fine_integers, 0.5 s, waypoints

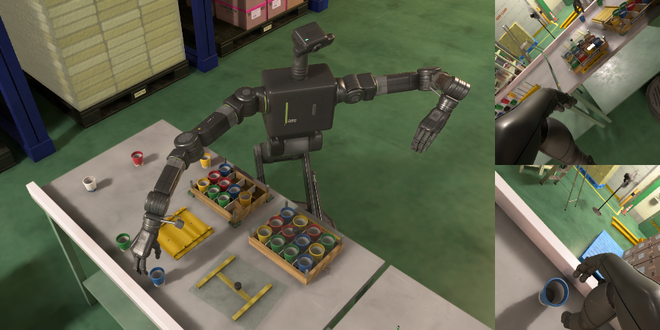R 607 -649 944, -1 0 -100, 76 -64 -1, 57, tips 15 10 124, 24 83 125, 7 83 125, -10 40 66, -21 39 60. L 361 405 1112, -1 0 -100, -50 87 0, 96, tips 15 12 123, 21 -106 124, 4 -106 125, -13 -107 122, -28 -104 102. Base. Camera 1647 -434 2265, -74 10 -66, 16 99 -4
60667,-64885,94382,-28475,-13236,198,5737,1502,1031,12422,2407,8261,12494,668,8273,12530,-992,4014,6589,-2136,3912,5960,36143,40546,111185,8091,-30266,-10,9600,1507,1200,12308,2110,-10567,12423,397,-10620,12530,-1254,-10690,12154,-2812,-10439,10221,0,0,0

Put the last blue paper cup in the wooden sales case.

59522,-65849,94439,-28480,-13185,0,5760,1508,1036,12422,2407,8279,12495,666,8248,12528,-999,4011,6574,-2152,3962,5923,34943,39544,111992,8106,-30399,-87,9600,1504,1198,12309,2112,-10566,12424,397,-10619,12530,-1256,-10691,12154,-2814,-10439,10221,298,326,131
